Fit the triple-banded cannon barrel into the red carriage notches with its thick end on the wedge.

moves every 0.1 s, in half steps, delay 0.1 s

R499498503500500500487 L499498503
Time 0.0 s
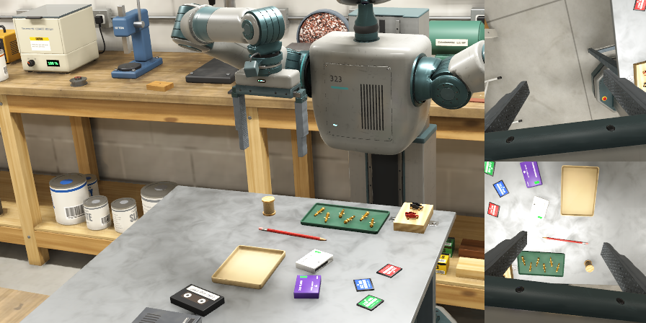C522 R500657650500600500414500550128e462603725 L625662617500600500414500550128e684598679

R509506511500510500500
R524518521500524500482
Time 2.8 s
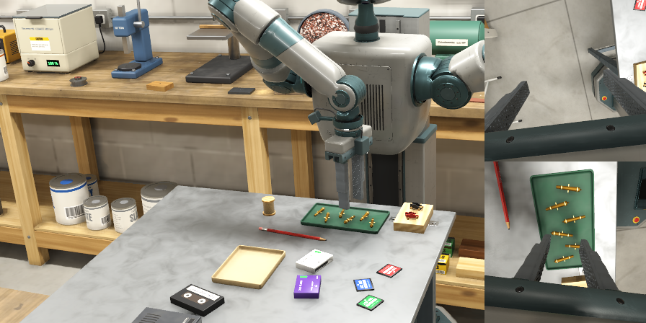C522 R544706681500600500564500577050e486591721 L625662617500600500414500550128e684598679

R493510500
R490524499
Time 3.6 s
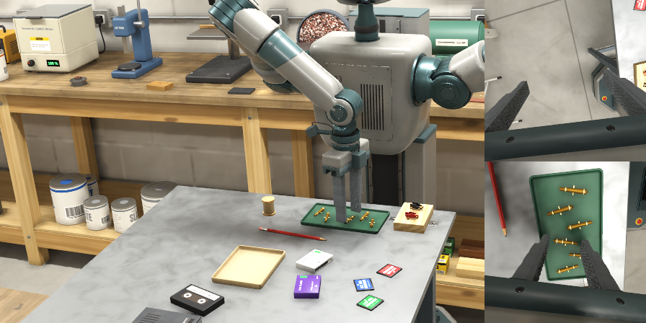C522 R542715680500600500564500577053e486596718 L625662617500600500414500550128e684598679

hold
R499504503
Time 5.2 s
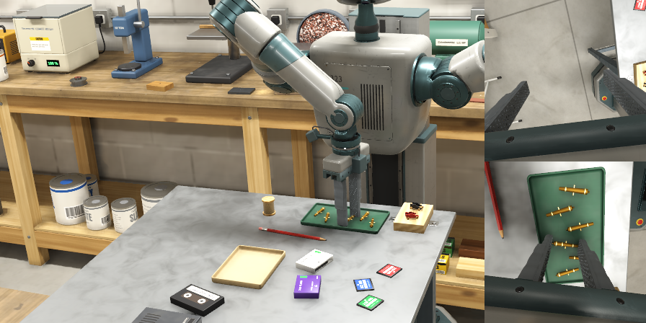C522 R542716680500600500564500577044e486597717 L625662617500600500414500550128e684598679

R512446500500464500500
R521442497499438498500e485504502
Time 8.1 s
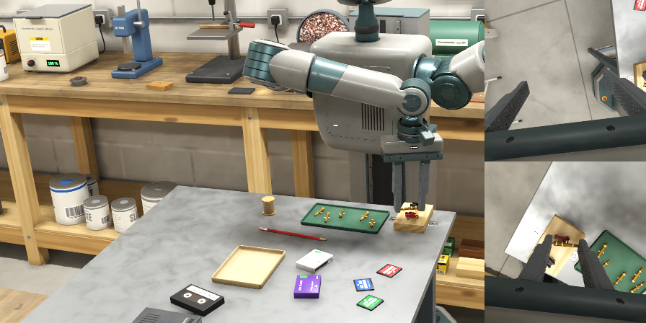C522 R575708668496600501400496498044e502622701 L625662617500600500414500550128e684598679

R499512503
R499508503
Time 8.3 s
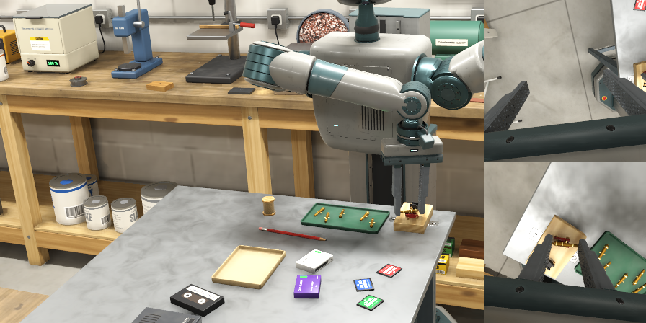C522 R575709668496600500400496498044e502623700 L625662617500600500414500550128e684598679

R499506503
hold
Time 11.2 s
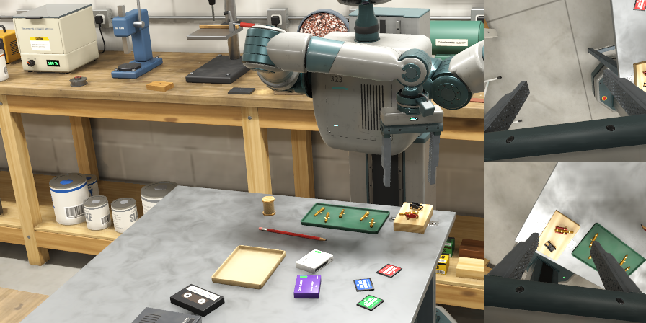C522 R576691668496600501400496498090e502615703 L625662617500600500414500550128e684598679

done
